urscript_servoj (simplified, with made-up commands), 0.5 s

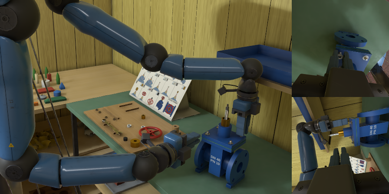R joints -7 -10 102 88 -40 2, 521 -16 1001, 68 73 0, 0 0 -100, 7. L joints -9 54 40 0 -93 -34, 705 111 966, 0 0 -100, -68 -73 0, 14. Torso joints 730. Base. Camera 373 -938 1497, 0 93 -37, 100 1 2
right: servoj([-0.1247, -0.1767, 1.7732, 1.5434, -0.6977, 0.0334])
right: rq_move(236)
left: servoj([-0.1656, 0.9359, 0.6933, -0.0006, -1.6259, -0.5849])
left: rq_move(217)
set_torso([0.730])
set_base([0.000, 0.000, 0.0000])

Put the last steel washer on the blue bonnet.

right: servoj([-0.1257, -0.1773, 1.7743, 1.5426, -0.6968, 0.0340])
right: rq_move(232)
left: servoj([-0.1644, 0.9394, 0.6573, -0.0003, -1.5914, -0.5861])
left: rq_move(225)
set_base([0.000, 0.000, -0.0001])
